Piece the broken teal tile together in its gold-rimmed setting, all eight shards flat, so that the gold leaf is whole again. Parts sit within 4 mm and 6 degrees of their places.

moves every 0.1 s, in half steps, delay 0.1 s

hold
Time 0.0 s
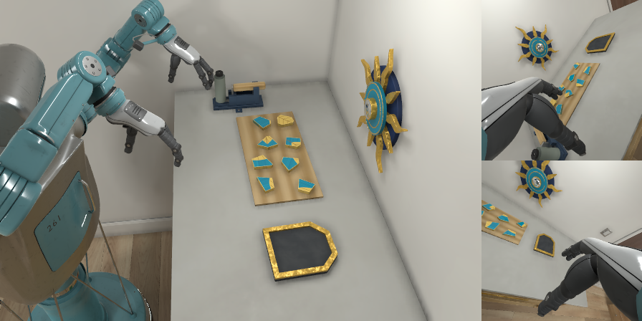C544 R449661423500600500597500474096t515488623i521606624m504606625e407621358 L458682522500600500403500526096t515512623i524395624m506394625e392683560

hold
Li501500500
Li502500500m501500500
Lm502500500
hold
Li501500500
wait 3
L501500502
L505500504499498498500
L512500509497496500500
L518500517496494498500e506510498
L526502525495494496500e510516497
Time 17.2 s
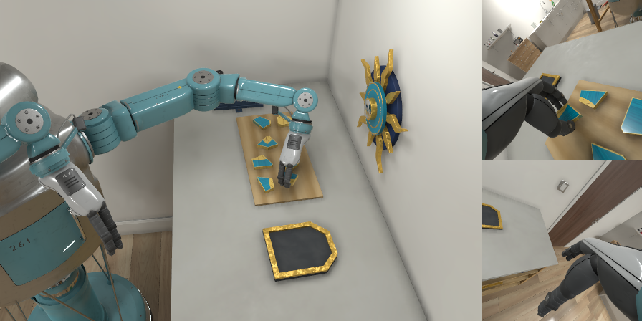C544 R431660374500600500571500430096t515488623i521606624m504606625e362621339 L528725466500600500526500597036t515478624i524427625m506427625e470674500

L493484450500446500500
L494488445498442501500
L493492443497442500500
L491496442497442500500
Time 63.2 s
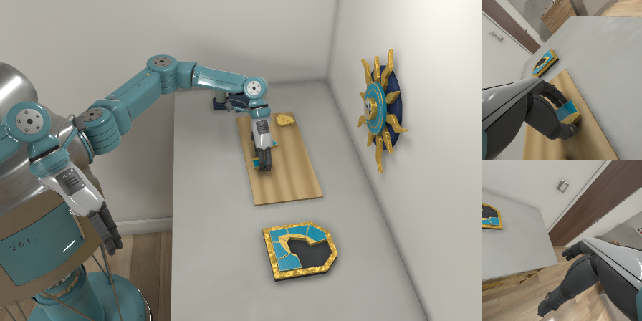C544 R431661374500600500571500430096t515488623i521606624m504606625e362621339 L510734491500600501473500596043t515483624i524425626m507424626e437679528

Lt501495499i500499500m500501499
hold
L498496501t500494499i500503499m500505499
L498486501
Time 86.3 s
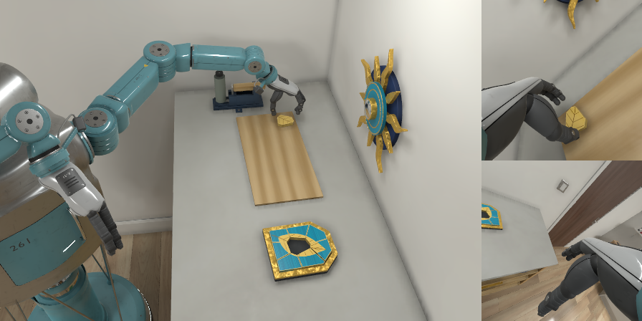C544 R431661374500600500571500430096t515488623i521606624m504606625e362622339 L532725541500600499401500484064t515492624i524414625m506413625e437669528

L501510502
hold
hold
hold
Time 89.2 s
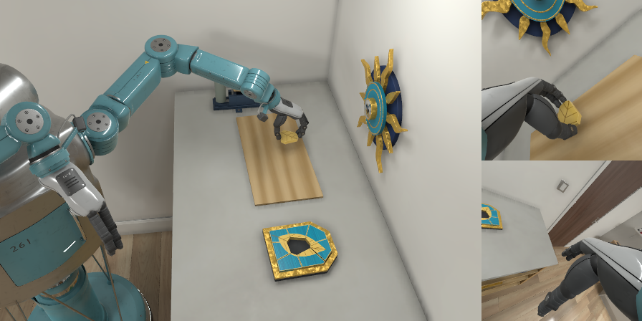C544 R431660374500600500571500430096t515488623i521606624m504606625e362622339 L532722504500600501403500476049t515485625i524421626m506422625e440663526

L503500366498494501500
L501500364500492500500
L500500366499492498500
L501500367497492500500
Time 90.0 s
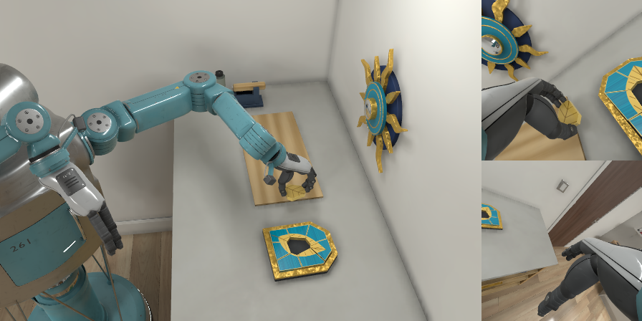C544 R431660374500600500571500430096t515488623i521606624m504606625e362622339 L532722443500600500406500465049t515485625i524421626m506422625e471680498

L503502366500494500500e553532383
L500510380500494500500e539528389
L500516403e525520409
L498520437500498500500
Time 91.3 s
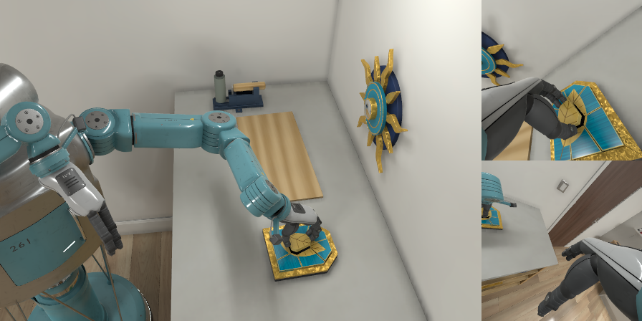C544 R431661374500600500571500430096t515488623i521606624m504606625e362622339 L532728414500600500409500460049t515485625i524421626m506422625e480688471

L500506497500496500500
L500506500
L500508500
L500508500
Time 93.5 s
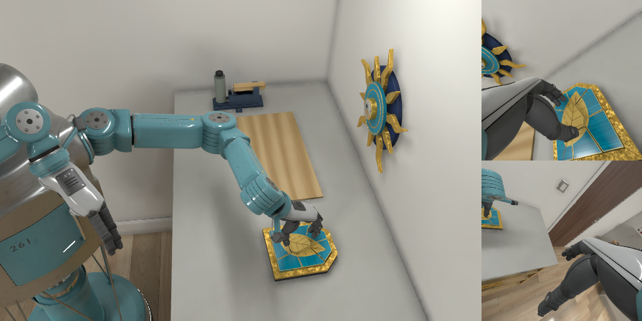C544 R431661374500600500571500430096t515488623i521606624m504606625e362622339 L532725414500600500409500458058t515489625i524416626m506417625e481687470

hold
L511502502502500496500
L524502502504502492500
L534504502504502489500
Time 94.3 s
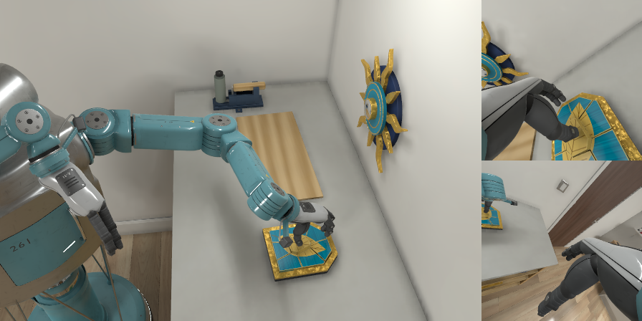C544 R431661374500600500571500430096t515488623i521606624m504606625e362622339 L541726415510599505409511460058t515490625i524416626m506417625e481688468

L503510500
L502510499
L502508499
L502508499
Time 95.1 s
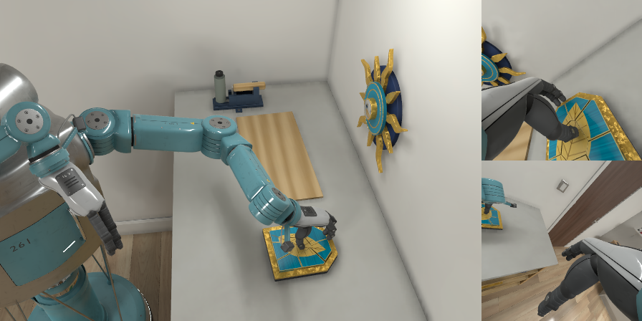C544 R431660374500600500571500430096t515488623i521606624m504606625e362622339 L542729414511599505409512460058t515489625i524416626m506417625e481689468

hold
L500502500
L500496500
L501486502
L500476500
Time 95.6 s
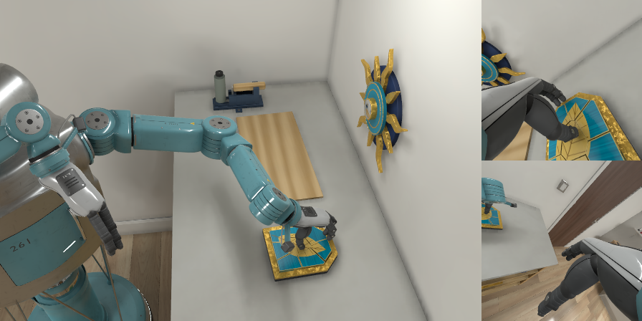C544 R431661374500600500571500430096t515488623i521606624m504606625e362622339 L542729414510599505409511460058t515489625i524416626m506417625e481689468

L500476500
L500482500
L500490500
hold
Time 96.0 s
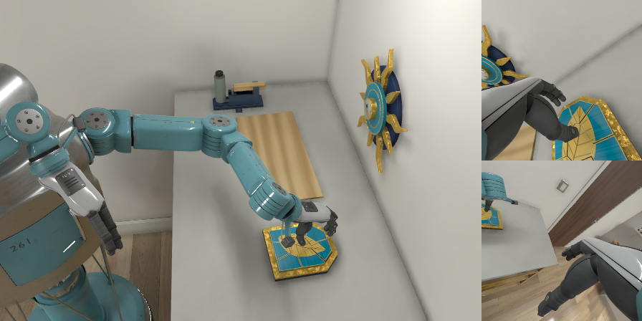C544 R431661374500600500571500430096t515488623i521606624m504606625e362622339 L542725414511599505409512460058t515490625i524416626m506417625e481688468

hold
hold
L500488500t500506500i500495500m500494500
L497474502t500511500i500489500m500489500e502484503
L479452508498500501500e501476514
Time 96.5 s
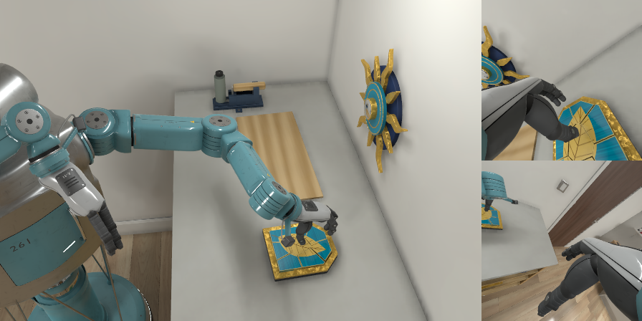C544 R431661374500600500571500430096t515488623i521606624m504606625e362622339 L542724414511599505409512460060t515490625i524415626m506416625e481687468

L455438516498500504500e499474528
L420434527496500508500
L396440535496500511500
L390448537496500511500e487464557
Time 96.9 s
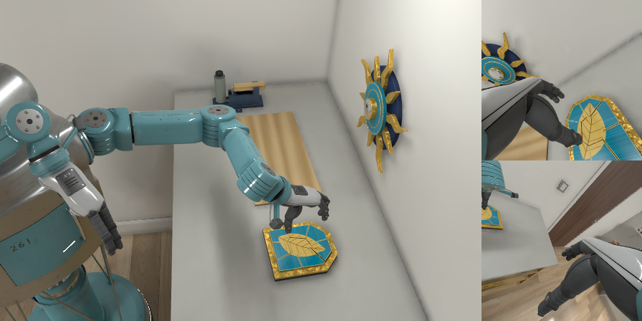C544 R431661374500600500571500430096t515488623i521606624m504606625e362622339 L529710419507600502409508460080t515500625i524406626m507406625e480682477

L398458534497500512500e485438556
L425472526e487446542
L452486519500498507500e491466524
L478496507499500506500e494482512
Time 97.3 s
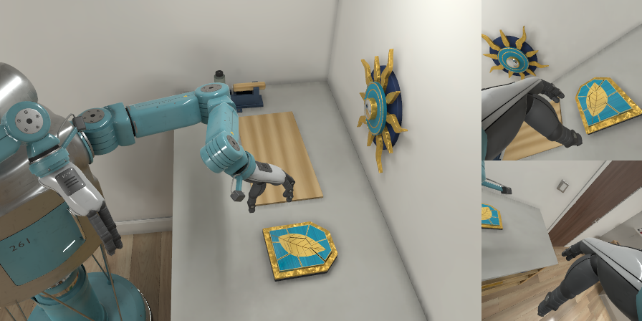C544 R431660374500600500571500430096t515488623i521606624m504606625e362622339 L512703424502600500408502460080t515501625i524406626m507406625e478673485

hold
L498500501
hold
hold
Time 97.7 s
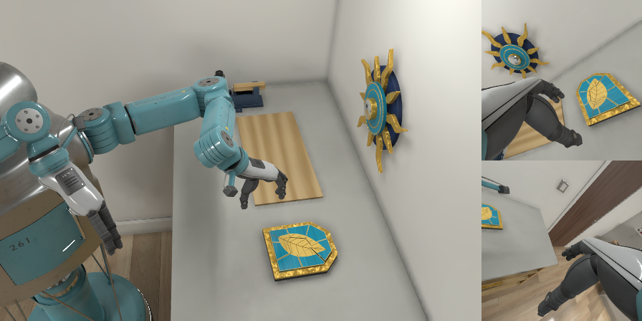C544 R431660374500600500571500430096t515488623i521606624m504606625e362621339 L509702426500600500408500460080t515501625i524406626m507406625e477671486

hold
hold
hold
hold
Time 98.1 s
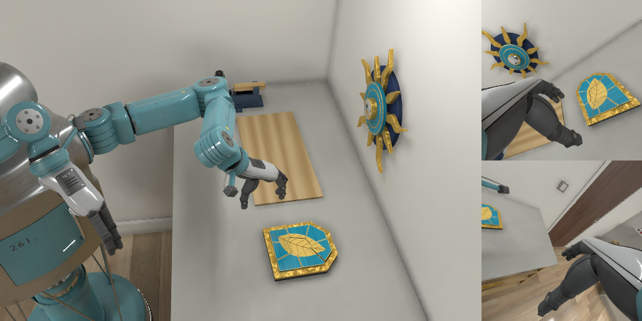C544 R431661374500600500571500430096t515488623i521606624m504606625e362621339 L509702426500600500408500460080t515501625i524406626m507406625e477671486

hold
hold
hold
hold
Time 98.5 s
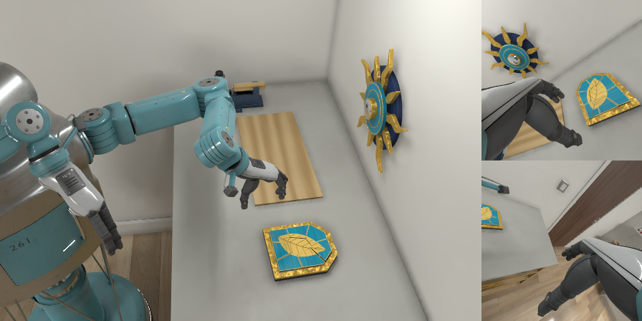C544 R431661374500600500571500430096t515488623i521606624m504606625e362621339 L509702425500600500408500460080t515501625i524406626m507406625e477671486

done
